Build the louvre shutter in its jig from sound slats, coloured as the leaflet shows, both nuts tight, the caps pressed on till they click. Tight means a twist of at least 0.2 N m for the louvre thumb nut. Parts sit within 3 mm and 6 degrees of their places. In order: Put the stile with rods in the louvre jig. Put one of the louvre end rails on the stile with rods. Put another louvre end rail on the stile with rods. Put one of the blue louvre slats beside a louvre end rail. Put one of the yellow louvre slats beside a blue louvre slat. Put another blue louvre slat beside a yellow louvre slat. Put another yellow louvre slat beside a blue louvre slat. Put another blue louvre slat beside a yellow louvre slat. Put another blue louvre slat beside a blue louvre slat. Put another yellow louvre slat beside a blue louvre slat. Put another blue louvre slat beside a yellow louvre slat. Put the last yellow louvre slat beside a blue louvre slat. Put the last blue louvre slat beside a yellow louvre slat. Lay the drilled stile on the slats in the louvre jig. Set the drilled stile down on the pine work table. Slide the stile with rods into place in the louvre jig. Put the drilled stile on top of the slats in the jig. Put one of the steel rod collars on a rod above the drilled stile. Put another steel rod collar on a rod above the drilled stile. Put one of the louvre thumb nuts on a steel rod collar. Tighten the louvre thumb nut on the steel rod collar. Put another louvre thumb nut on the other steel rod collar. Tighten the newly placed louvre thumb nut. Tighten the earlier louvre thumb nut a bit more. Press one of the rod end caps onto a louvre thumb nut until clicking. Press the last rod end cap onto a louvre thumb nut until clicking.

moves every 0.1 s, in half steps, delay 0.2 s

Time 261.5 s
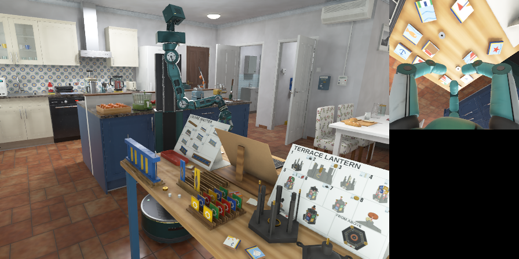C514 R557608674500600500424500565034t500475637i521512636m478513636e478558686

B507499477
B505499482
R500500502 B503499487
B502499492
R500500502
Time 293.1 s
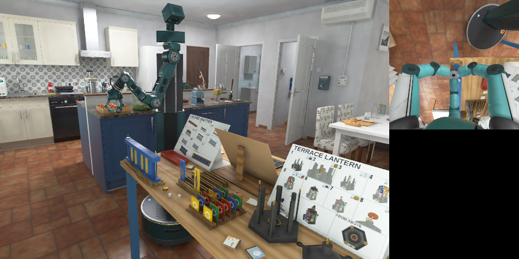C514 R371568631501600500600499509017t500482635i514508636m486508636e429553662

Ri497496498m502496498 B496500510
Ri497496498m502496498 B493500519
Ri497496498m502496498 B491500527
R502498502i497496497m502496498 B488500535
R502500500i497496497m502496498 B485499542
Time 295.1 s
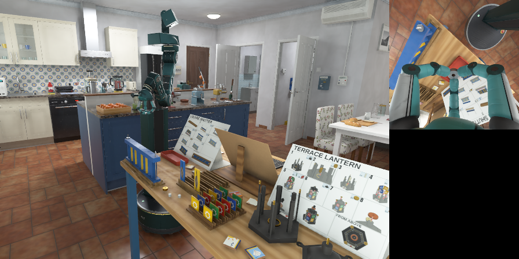C514 R426568627500600501563500578017t500482636i514508636m486508636e444553691

Ri497496498m502496498 B472498578
Ri497496497m502496498 B473498575
Ri497496497m502496498 B474498573
Ri497496497m502496498 B476498568
Ri497496498m502496498 B478498562
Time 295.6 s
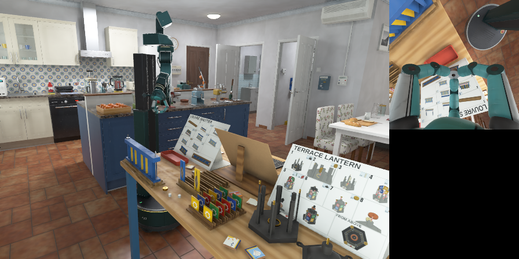C514 R444568636500600501538499593017t500482636i514508636m486508636e443553703

Ri497496498m502496498 B480498556
Ri497496498m502496498 B482499550
R500502498t500503498i497496497m502496498 B484499543
Ri497496497m502496498 B487499538
Ri497496497m502496498 B490499531
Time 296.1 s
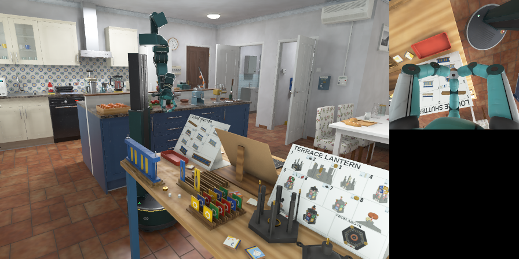C514 R455568646500600500518500598017t500482636i514508636m486508636e440553711

R500500500i497496498m502496498 B492499523
Ri497496498m502496498 B495499515
R498500498i497496498m502496498 B498499508
Ri497496498m502496498 B500499507
Ri497496497m502496498 B500499515
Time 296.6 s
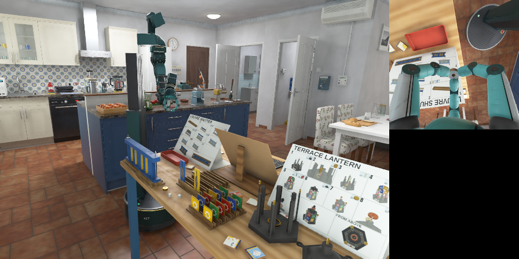C514 R459568651500600501509499600017t500482635i514508636m486508636e439554713

Ri497496497m502496498 B500499529
R502498502i497496497m502496498 B500499542
R502498504i497496498m502496498 B500499552
Ri497496498m502496498 B500499561
R502500502i497496498m502496498 B500499569
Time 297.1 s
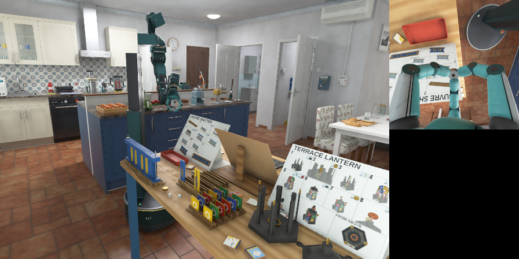C514 R467568656500600501500499600017t500482635i514508636m486508636e442553717

Ri497496498m502496498 B500499574
Ri497496497m502496498 B501499578
Ri497496497m502496498 B501499579
Ri497496497m502496498 B501499579
Ri497496498m502496498 B500499577
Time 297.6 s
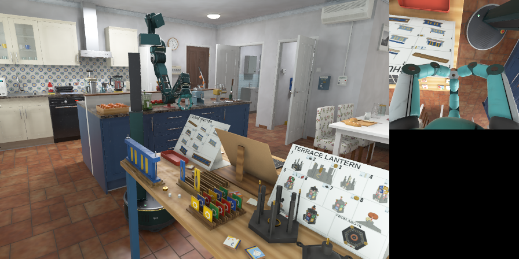C514 R488568676500600501474499597017t500482635i514508636m486508636e448553729

Ri497496498m502496498 B501499572
Ri497496498m502496498 B501499564
Ri497496498m502496498 B501499556
Ri497496498m502496498 B501499546
Ri497496497m502496498 B501499534
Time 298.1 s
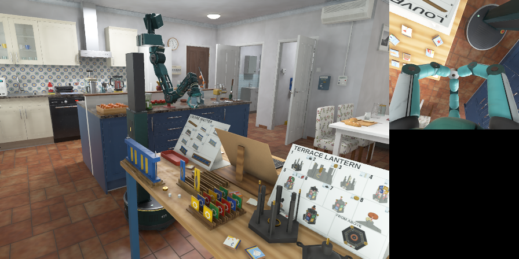C514 R503568700500600500450499586017t500482635i514508636m486508636e451553740

R498500498i497496497m502496498 B501499521
Ri497496497m502496498 B500499509
Ri497496498m502496498 B495499501
Ri497496498m502496498 B486499499
Ri497496498m502496498 B475499496
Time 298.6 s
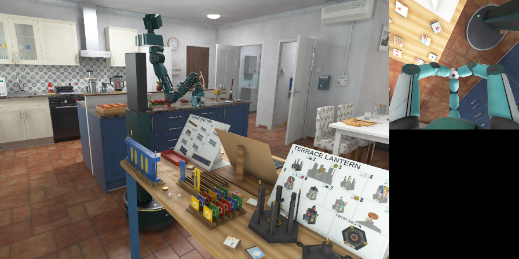C514 R507568709500600500442499581017t500482635i514508636m486508636e450553743

Ri497496498m502496498 B465499491
Ri497496497m502496498 B456500488
Ri497496497m502496498 B447501488
Ri497496497m502496498 B440501489
Ri497496498m502496498 B436501492
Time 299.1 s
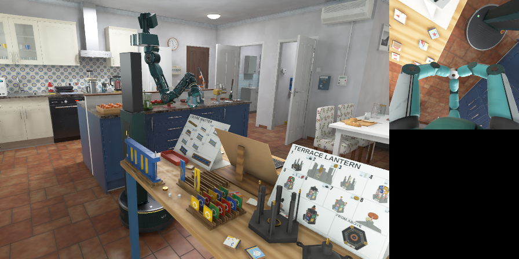C514 R494568700499600500441499581017t500482635i514508636m486508636e435553731

Ri497496498m502496498 B432501493
Ri497496498m502496498 B430502493
Ri497496497m502496498 B430502493
Ri497496497m502496498 B432502495
Ri497496497m502496498 B435502498
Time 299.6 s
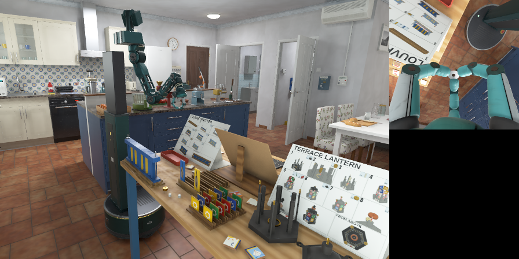C514 R467568676500600500442499581017t500482635i514508636m486508636e408553708

Ri497496498m502496498 B440502499
Ri497496498m502496498 B446502500
Ri497496498m502496498 B454502501
Ri497496498m502496498 B463502502
Ri497496497m502496498 B472501504
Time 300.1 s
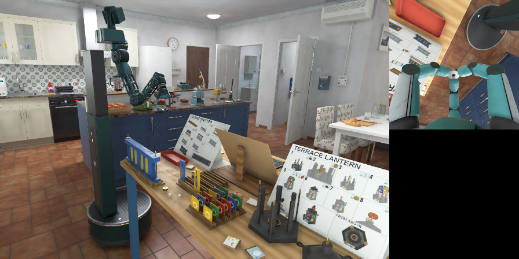C514 R442568654500600501443499582017t500482635i514508636m486508636e385554688

Ri497496497m502496498 B483501504
Ri497496497m502496498 B493501503
Ri497496498m502496498 B497501504
Ri497496498m502496498 B494501510
Ri497496498m502496498 B488501518
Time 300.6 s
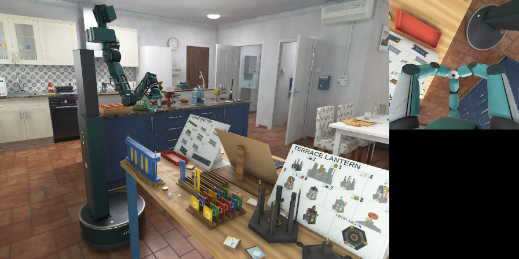C514 R434568648500600501442499582017t500482635i514508636m486508636e378554683

Ri497496497m502496498 B483501526
Ri497496497m502496498 B478501534
Ri497496497m502496498 B473500541
Ri497496498m502496498 B469500549
R502500502i497496498m502496498 B465499556
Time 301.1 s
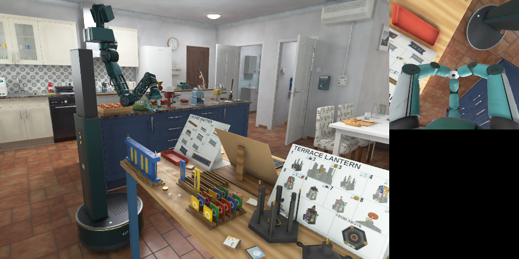C514 R431568651500600500436499577017t500482635i514508636m486508636e371553681

Ri497496498m502496498 B461499563
Ri497496497m502496498 B457498569
Ri497496497m502496498 B454497573
Ri497496497m502496498 B451497578
R500500500i497496498m502496498 B448496581
